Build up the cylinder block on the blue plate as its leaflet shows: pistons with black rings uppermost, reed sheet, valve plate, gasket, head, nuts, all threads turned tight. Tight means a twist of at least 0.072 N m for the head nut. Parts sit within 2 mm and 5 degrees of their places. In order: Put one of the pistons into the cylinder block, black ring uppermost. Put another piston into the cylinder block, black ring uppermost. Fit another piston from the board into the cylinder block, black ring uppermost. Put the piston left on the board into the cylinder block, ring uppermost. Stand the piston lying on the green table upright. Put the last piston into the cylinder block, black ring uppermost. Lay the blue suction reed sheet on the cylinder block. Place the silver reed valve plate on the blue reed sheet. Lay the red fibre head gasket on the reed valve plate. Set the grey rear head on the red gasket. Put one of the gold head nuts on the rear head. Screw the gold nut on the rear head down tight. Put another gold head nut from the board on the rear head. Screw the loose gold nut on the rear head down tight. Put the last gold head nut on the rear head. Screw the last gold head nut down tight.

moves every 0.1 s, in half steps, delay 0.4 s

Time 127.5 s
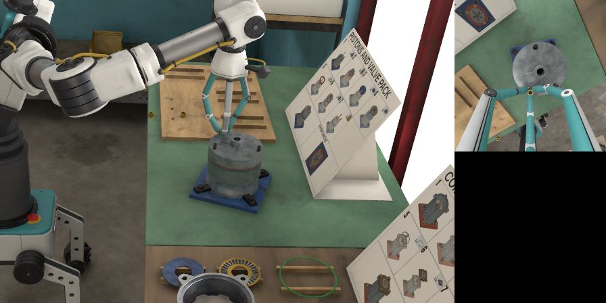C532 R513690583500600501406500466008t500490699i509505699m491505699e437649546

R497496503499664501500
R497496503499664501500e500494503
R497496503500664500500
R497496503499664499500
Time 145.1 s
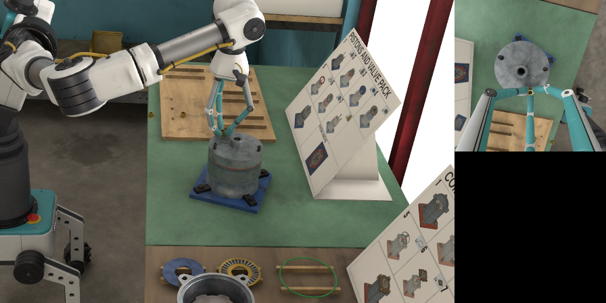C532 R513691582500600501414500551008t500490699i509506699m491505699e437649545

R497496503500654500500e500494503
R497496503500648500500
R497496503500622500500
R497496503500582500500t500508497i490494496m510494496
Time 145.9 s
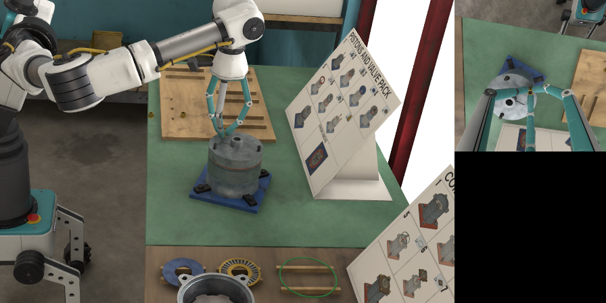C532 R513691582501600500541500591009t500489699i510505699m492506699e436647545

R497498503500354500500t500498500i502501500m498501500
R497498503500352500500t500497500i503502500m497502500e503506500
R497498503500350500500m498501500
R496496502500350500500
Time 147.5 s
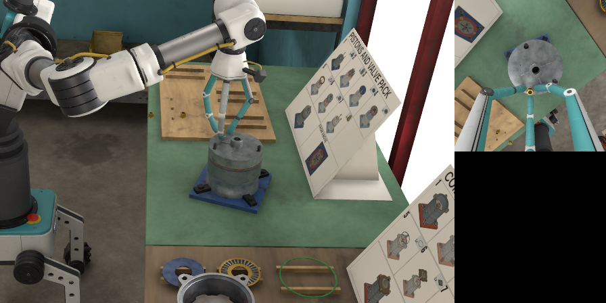C532 R513691583500600500408500461020t500484699i514508700m486508699e438649545

Rt500502500i497498500m502499500
Rt500505500i495497500m504498500
hold
Rt500505500i495497500m504498500
Rt500499500i499499500m504497500
Rt500499500m504497500
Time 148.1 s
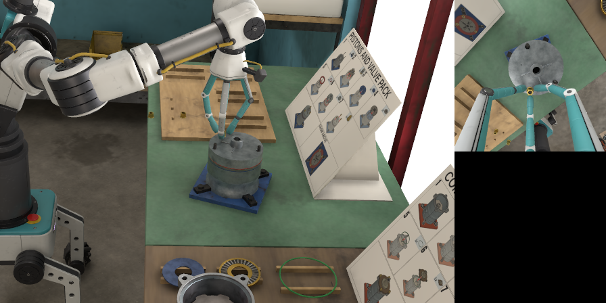C532 R513691582500600500408500461015t500486699i512507700m488507699e437649545

Rt500509497i488493495m510494496
Rt500518494i479488490m519489491
R499498501500502500500t500516494
R497496503500510500500t500517493i477487489m522488489
R497496503500518500500
R497496503500526500500
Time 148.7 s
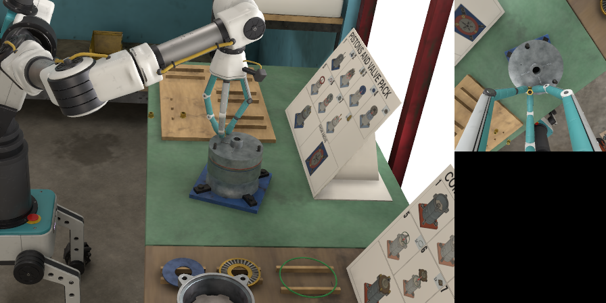C532 R513691582500600500408500461008t500489699i509505699m491505700e437649545

R497496503500530500500t500516494
R497496503500536500500
R499496501500540500500
R499496501500546500500i476488489m520486490
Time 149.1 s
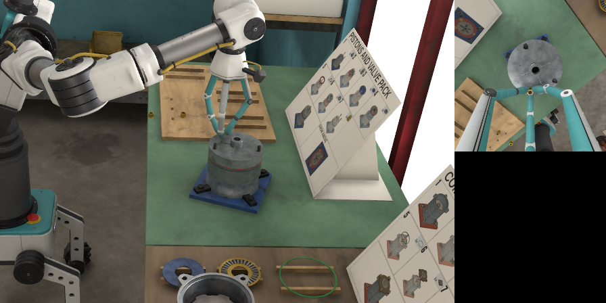C532 R513691583500600500405500468007t500490699i509505699m492505699e438649545

R499496501500550500500
R497496503500552500500e497496500
R497496503500554500500
R497496503499554499500
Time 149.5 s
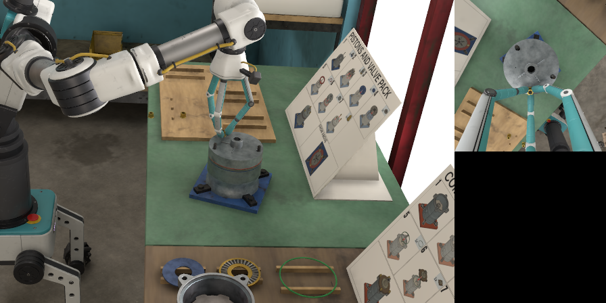C532 R513691583500600500401500488007t500490699i509504699m493506699e438649545

R497496503499554499500i475489489m519486490
R499496501499554499500
R499496501500554500500
R499496501500554500500
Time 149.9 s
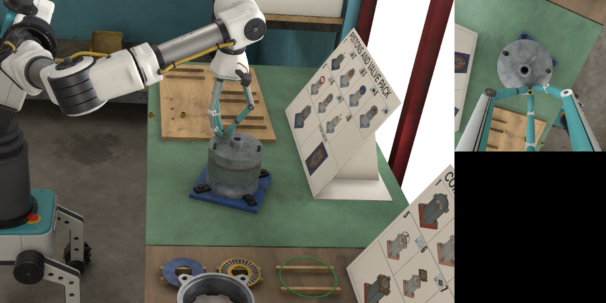C532 R513691583500600501401500516007t500490699i509504699m493506699e437648546

R497496503500554500500
R497496503500554500500
R497496503500554500500
R497496503500554500500i475490489m519485490e497496500
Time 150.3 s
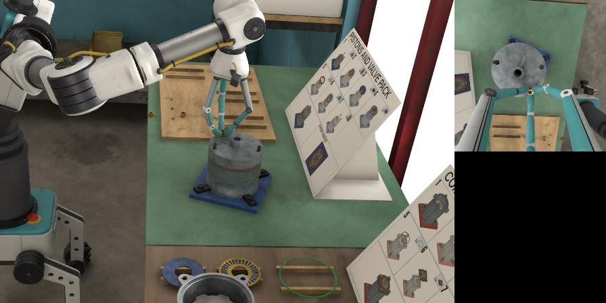C532 R513691583500600500412500547007t500490699i509505699m492506699e437648546

R497496503500554500500
R497496503499554499500
R497496503499554499500t500517493i473490488m520484489
R499496501500554500500t500520492i470489486m523482487
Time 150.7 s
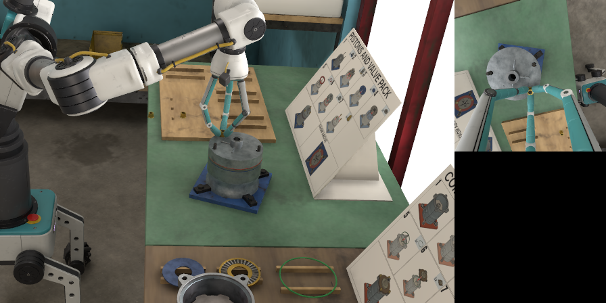C532 R513691583500600500427500568007t500490699i509505699m492506699e437648546

R499496501500554500500t500522491i467487484m526480485
R499496501500556500500t500523490i465487483m527479484
R497496503500554500500
R497496503500544500500i465488483m526478484
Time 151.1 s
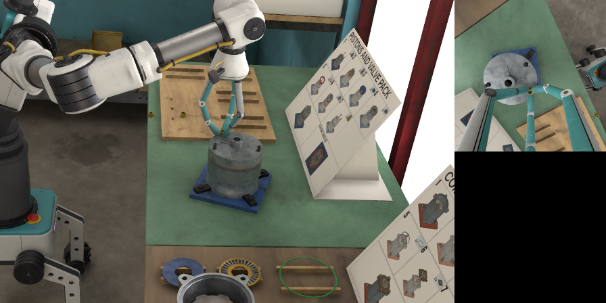C532 R513691583500600500452500588007t500490699i509504699m493506699e437648546

R497496503500532500500
R497496503499524499500
R497496503499520499500
R497494503499520499500i464490483m524477485
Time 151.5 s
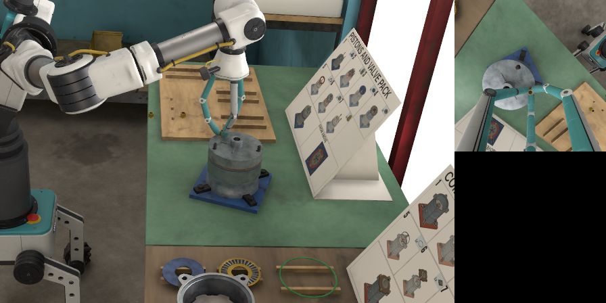C532 R513691582500600500478500597007t500490698i510504699m493507699e437648546

R497496503500518500500
R497496503500516500500e497496500
R497496503500512500500i463491483m524476485
R497494503500510500500
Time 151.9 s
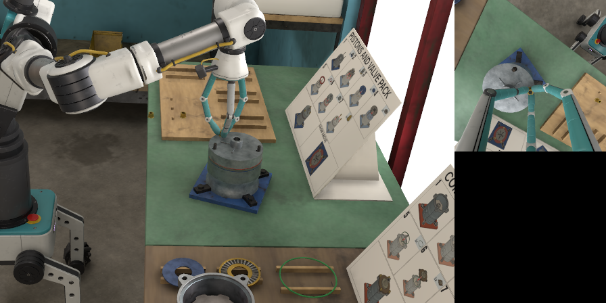C532 R513691582500600500489500599007t500490698i510504699m494507699e437648546

R497496503500500500500i462492483m523475485
hold
hold
hold
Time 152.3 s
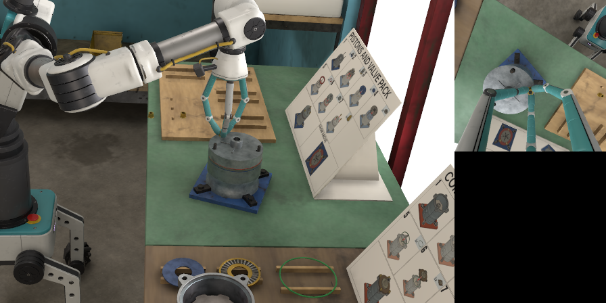C532 R513691582500600500495500600007t500490698i510504699m494507699e437647546

hold
Rt500518493i472489487m521482488
Rt500507498i488497496m507492497
Rt500499500i500501500m499500500
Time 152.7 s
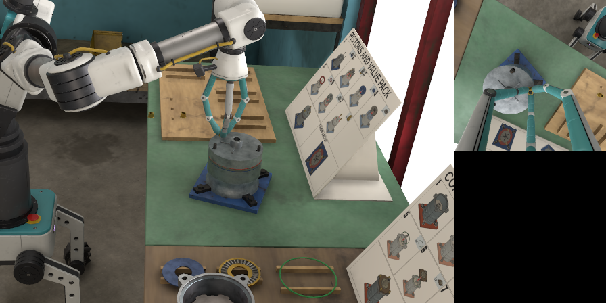C532 R513691583500600500493500600008t500489699i511504700m493506699e437647546

Rt500499500i500501500
Rt500499500i501502500m498501500
Rt500499500i501502500m498501500
Rt500496500i504504500m495502500
Rt500494500m494502500
Rm495501500
Rt500499500
R497496500
R496480502
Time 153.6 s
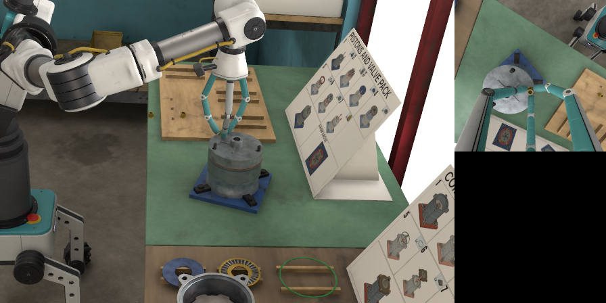C532 R513691583500600500493500600022t500482699i515509700m486509699e437647546

R495460506500498500500t500499500i501501499m499500500
R486444533500484500500
R474438568500468500500m499500500
R456452608499438499500
R445470641499412499500
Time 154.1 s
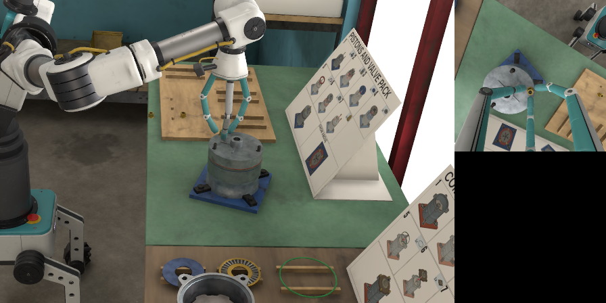C532 R513690582500600500494500600023t500482699i516509700m485509699e437646546

R434486662500392500500e533480532
R431496672501384501500e537476539
R429506673501380501500
R431520672501380501500
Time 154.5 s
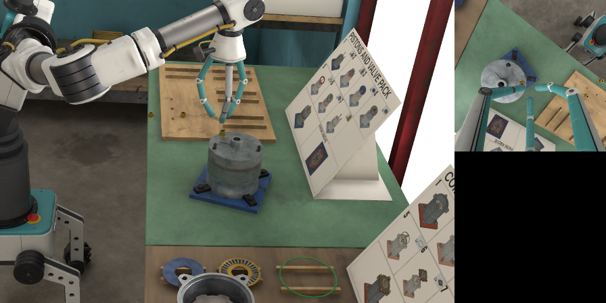C532 R509682593500600500474500597025t500481699i517510699m484509699e439642550

R433544663501380501500
R438572652501380501500e559510548
R449596621501388501500e553524537
R462610587501398501500e544536523
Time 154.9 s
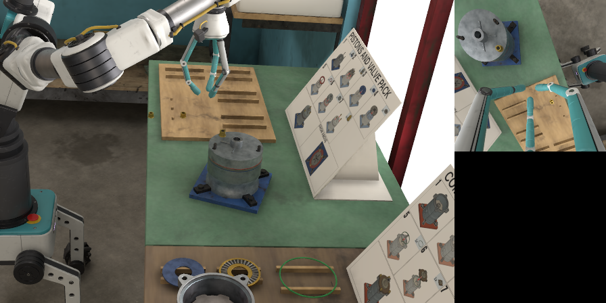C532 R499682619501600499423501563025t500481699i517510699m484509699e446638557

R476602551501424501500
R487586526503450500500
R492560512503474500500
R496540504
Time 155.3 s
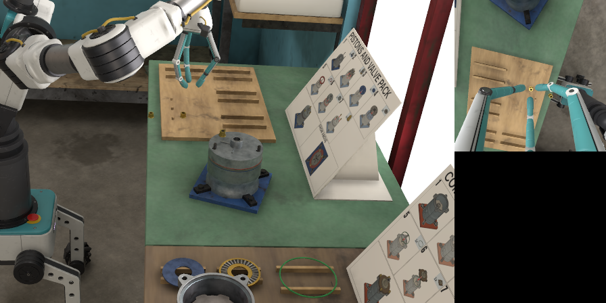C532 R491693642501600499400501505025t500481699i517510699m484509699e455639564

R497524503
R497512503
hold
hold
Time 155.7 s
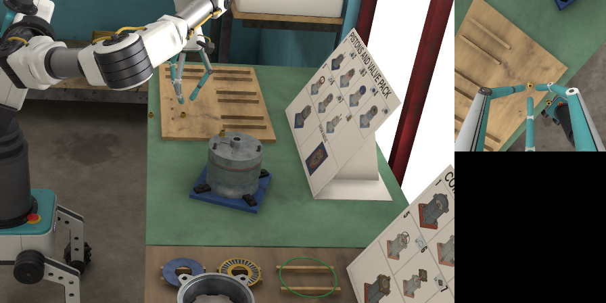C532 R489707646500600500403500477025t500481699i517510699m484509699e457644564

hold
hold
R497514500
R497528500
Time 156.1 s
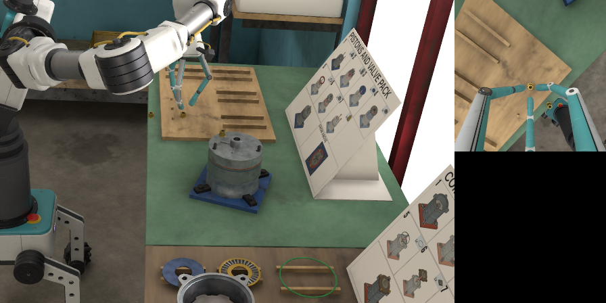C532 R489709647500600500403500476025t500481699i517510699m484509699e458645564

R497542500
R499542501
R499530501
hold
hold
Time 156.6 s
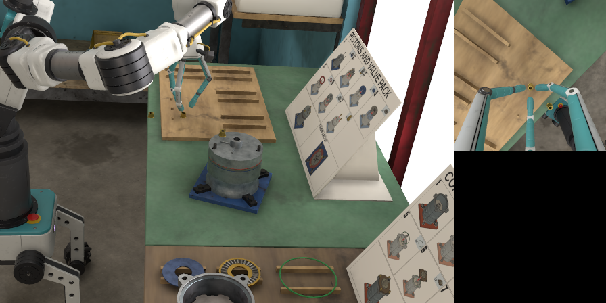C532 R489712646500600500403500476025t500481699i517510699m484509699e458647563

Rt500501500i498499500m502499500
R496498502t500504500i497498500m504498500
Ri497498500m504498500
Rt500504500i497498500m504498500
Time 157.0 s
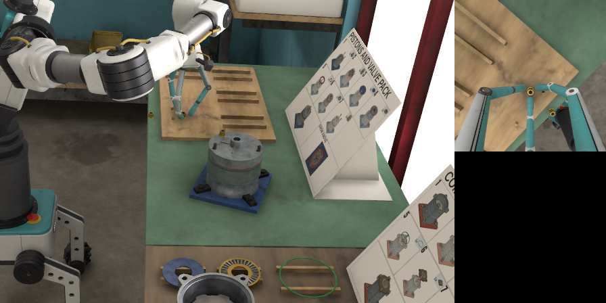C532 R489717646500600500403500476025t500481699i517510699m484509699e458649563

Rt500504500i497498500m504497500
Ri497498500m504497500
Rt500504500i497498500m504497500
Rt500504501i496498501m501500500
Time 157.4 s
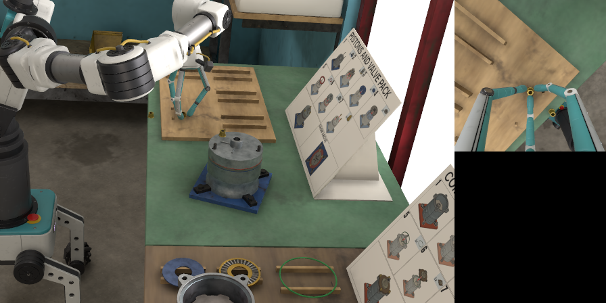C532 R489717646500600500403500476016t500486699i513507699m488507699e458649563

Rt500501500i498499500m503498499
Rt500504498i493496497m508495497
Rt500503498i495497497m507496497
Ri496498498m506497498
hold
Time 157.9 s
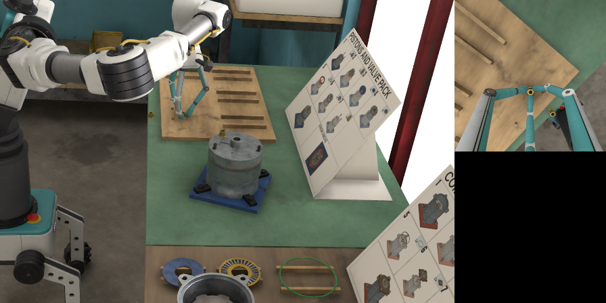C532 R489717646500600500403500476011t500489700i511506700m490506700e458649563

Rm505497498
hold
hold
R499476501
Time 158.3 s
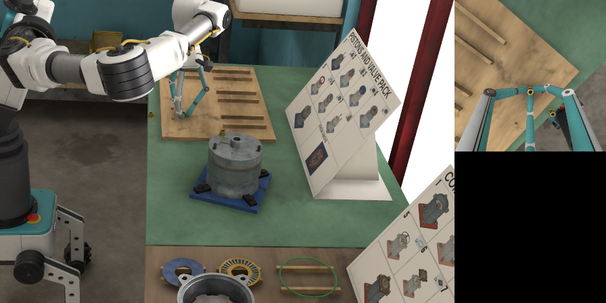C532 R489717646500600500403500476010t500489699i511506699m491505700e458649563

R499452501500496500500e494482500
R501416496500474500500e487470502
R502388489500448500500i495497498
R506370470500416500500
R512366448500394500500
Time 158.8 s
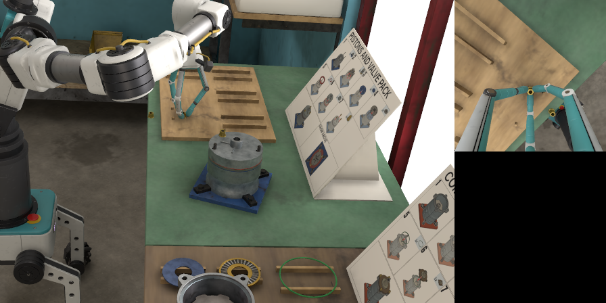C532 R489715646500600500403500476010t500489699i511506699m491505700e458648563

R517378421500380500500
R523394397500374500500t500504498i494497497m506496497e464506462
R528418380499370499500e449502452
R532438367499370499500i494497498e448508450
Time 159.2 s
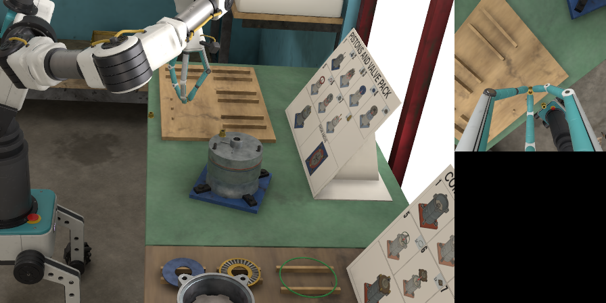C532 R490697643500600501418501443010t500489699i511506699m491505700e455643562

R533458360499368499500e451520450
R535474354497368500500e454530450
R536488350497368500500e450520454
R535492351497370500500e446508459
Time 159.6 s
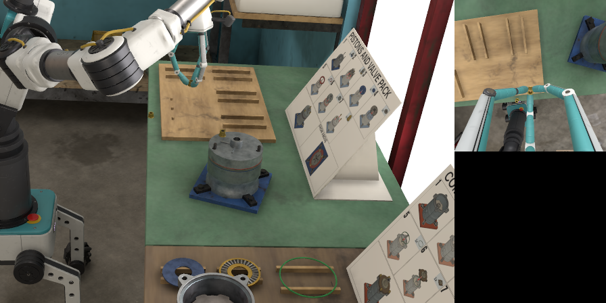C532 R494684628500600501464501407009t500489699i511505698m491504699e449643556

R535496351499370499500e446500464
R535498351499370499500e452500470
R535502354500370500500e462504476
R533506362499378499500e471506482
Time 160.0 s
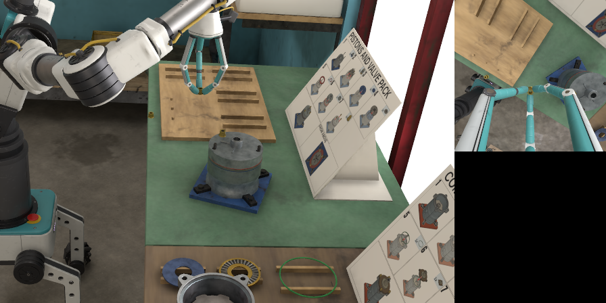C532 R500679602499600501541501409009t500489699i511506699m491504699e441646549

R526516388499408499500e482516484
R519528420499442499500
R509530454
R505528477
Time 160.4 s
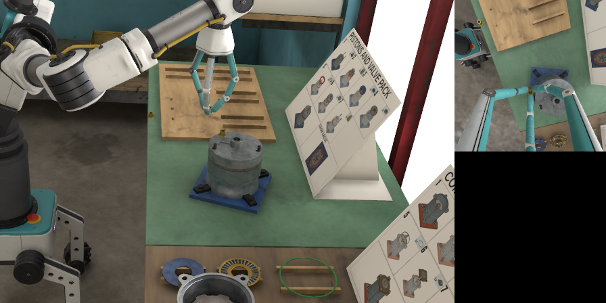C532 R505680581499600501585501448009t500489699i511506699m491504699e434646544

R501518493
R497510500
R497504503
hold
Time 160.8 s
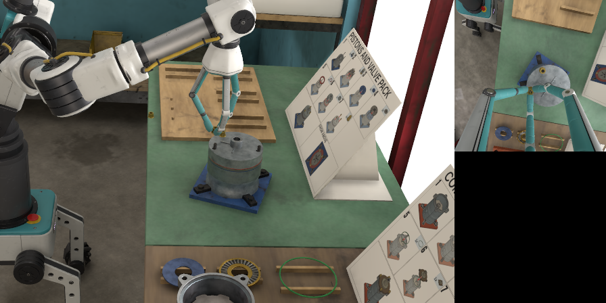C532 R509684568499600501598501478009t500489699i511506699m491504699e432649542

hold
hold
R497498500
R497502500
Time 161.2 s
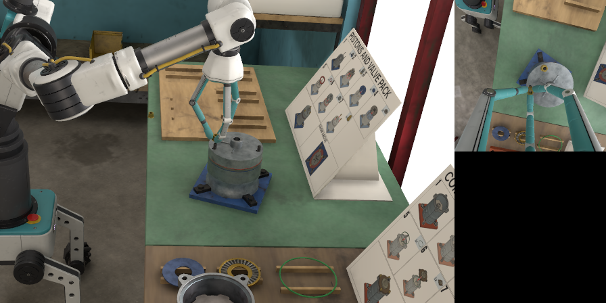C532 R509686568499600500598501479009t500489699i511506699m491504699e432650542

R499504499
R499506499
R497506500
R499506501
R497506503
R497506503
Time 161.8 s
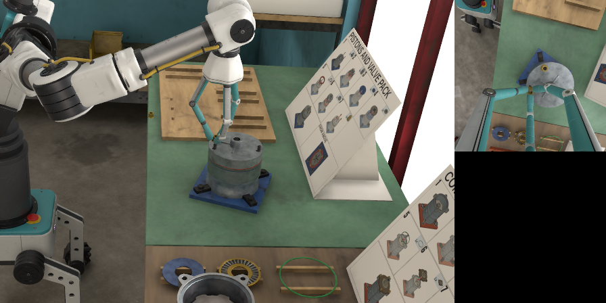C532 R509687567499600500598501479009t500489699i511506699m491504699e431650542

R497506503
R496508502
R497508503
hold
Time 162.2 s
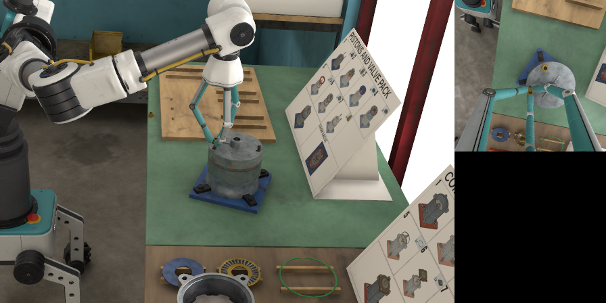C532 R509689567499600500598501479009t500489699i511506699m491504699e431651541

R499502501
hold
hold
R497500500500548500500t500508498i489494496m510495497
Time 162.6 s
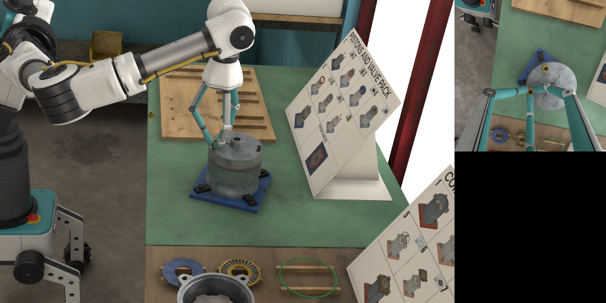C532 R509690567500600500598500479009t500488699i511506699m491504699e431652541

R496500502500598500500t500510497i487493495m512494496
R496500502500638500500m512493496e500500500
R496498502500656500500i486494495
R497498503500662500500
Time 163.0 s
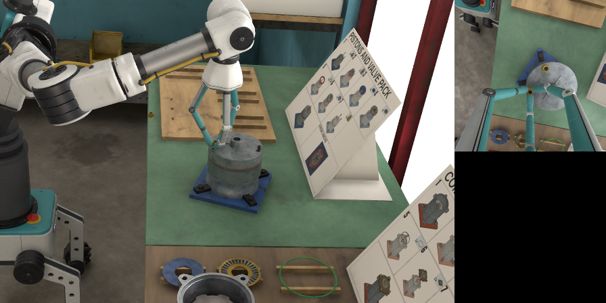C532 R509690567500600500595500469009t500489699i511505699m492505699e431652541

R497498503500664500500e496498499
R497498503500666500500
R497498503500666500500
R497498503500664500500
